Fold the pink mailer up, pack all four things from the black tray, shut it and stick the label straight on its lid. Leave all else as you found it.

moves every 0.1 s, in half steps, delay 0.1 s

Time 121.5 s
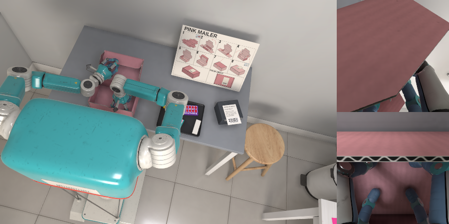C564 R465813404499600499446500584060t500463623i537500623m500537623r463500623e532751378 L456777449554508584441432544001t500507622i508500622m500492623r493500622e358754401

L486436448463500510500
L485438444458500511500
L484442442454500512500e497430530
Rt500499500 L485448444454502512500t500485490i479500485m500523483r522500484
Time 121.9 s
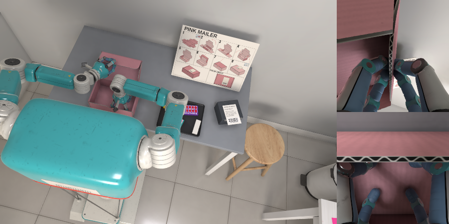C564 R465813404499600499446500584060t500463623i537500623m500537623r463500623e532750378 L453762437552534578445443561001t500507622i508500622m500492623r493500622e355740408

L490470463469500508500t500495497i492500496m500509495r508500496
Lt500501500i501500500m500499500r499500500
L497500500t500502500i502500500m500498500r498500500
Rr495500502 Lt500503500i503500500m500497500r497500500
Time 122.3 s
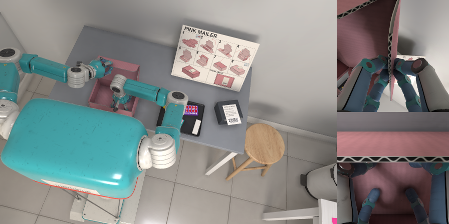C564 R465813404499600499445500584060t500463623i537500623m500537623r463500623e532750378 L452757431550549571447452570005t500508622i509500623m500490623r491500623e355734410

Lt500504500i503500499m500497499r496500500
Lt500514500i513500499m500488499r486500500
Ri510500502m500500501 Lt500519500i514500500m500483499r485500500
Rm500499500 Lm500487500
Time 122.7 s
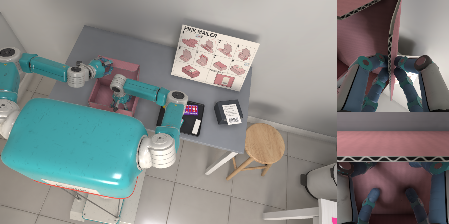C564 R465813404499600499446500584061t500463623i537500623m500537623r463500623e532750378 L451757431550549571447453570014t500513622i513500622m500486623r487500623e355734410

Rt500501500 Lt500506501m500494501
Lt500499501
hold
L501498502
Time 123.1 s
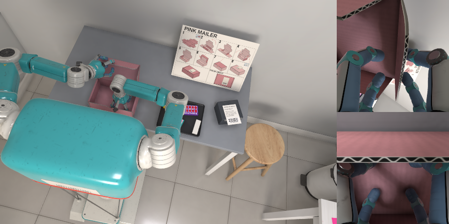C564 R465813404499600500446500584060t500463623i537500623m500537623r463500623e532750378 L451757431550549571447453570040t500527623i525500623m500474623r475500623e355734410

hold
hold
L500496500
L498492494498502501500
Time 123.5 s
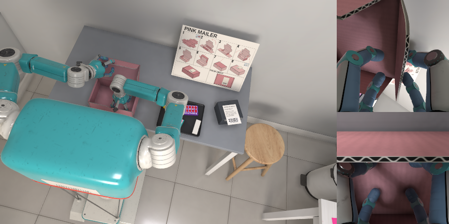C564 R465813404499600500446500584060t500463623i537500623m500537623r463500623e532750378 L451757431550549571447453570037t500525623i525500623m500475623r475500623e355734410

L491474462488502504500
L484458432479500506500
Rr494500501 L488468447485500504500
Ri509500502 L496488481
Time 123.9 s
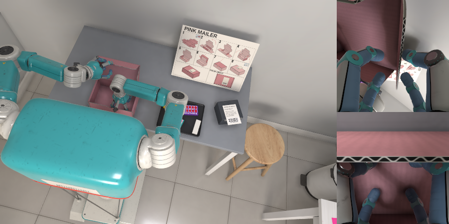C564 R465813404499600500446500584060t500464623i537500623m500537623r463500623e532750378 L450752423549556567448457574038t500525623i525500623m500475623r475500623e356731411

hold
Rt500499500
L493498500496500501500t500504500i504500500m500496500r496500500
L456490495479496508500t500513500i513500500m500487500r487500500
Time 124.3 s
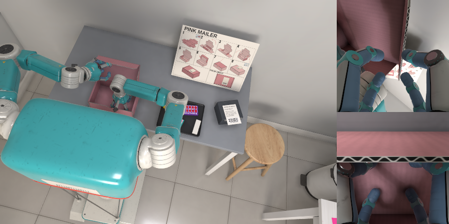C564 R465813404499600499446500584059t500464623i537500623m500536623r463500623e532750378 L449751420549558565449459575038t500525623i525500623m500475623r475500623e357730412

L417482489462494516500t500520500i521500501m500479500r480500501
Rm500501500 L398478491454494519500t500525500i526500500m500474500r474500500
R503516498 L399480498453494520500t500526500i528500500m500472500r472500500
R497490500 L405484526450494523500t500527499i528500499m500472499r471500499
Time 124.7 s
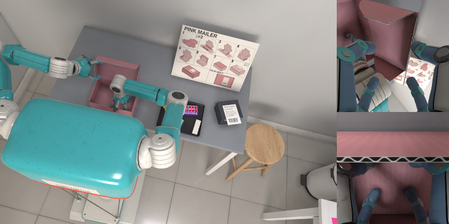C564 R465813404499600500446500584060t500463623i537500623m500537623r463500623e532750378 L434748418541576551449473581074t500544624i543500624m500457624r457500624e344721409

R491458502 L411488554445496523500t500518500i521500499m500479499r479500499
R490414503i502500500r501500500 L415488566445496523500t500509500
R498390494t500494500i500500499m500506500r498500499e512446523 L421490559450498523500t500505500
R520400473t500488500i505500498m500512500r492500499 L452494533470498513500
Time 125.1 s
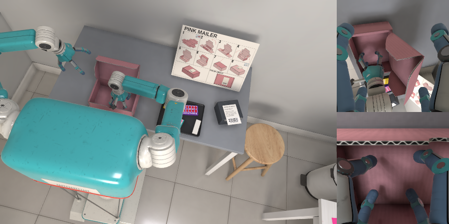C564 R464804405500600499446501584061t500463623i545500625m500537623r458500624e532747380 L413746427525595518447497585126t500571624i571500623m500428623r428500623e332712403

R541422452 L484498509491500504500t500501499
R568450447i505500499
R591474455
R608490464r499500500
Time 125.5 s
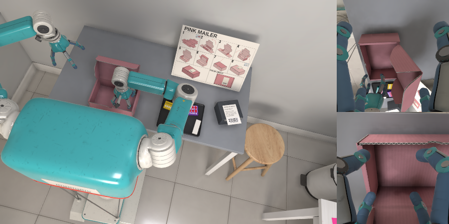C564 R473787397500600500446500584083t500452623i549500623m500548623r452500623e543739380 L407746431519598505447506585126t500572623i573500623m500427623r427500623e332711403

R611492472
R603478481
R590460487
R584454492
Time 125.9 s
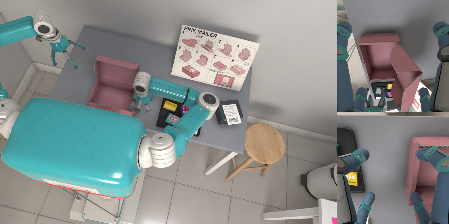C564 R499783391500600500446500584084t500451623i549500623m500549623r451500623e568733365 L407746431519598505447506585126t500572623i573500623m500427623r427500623e332711403

R578456494
R548472494
R516490495
hold
